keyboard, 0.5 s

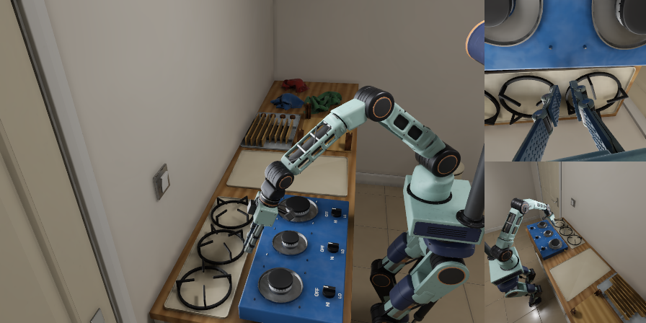R -22 909 984, -35 94 -1, 2 0 -100, 20. Base. Camera 1886, -3 51 86, 100 5 0

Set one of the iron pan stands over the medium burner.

> a84 f29 s51 k1 q4 j5
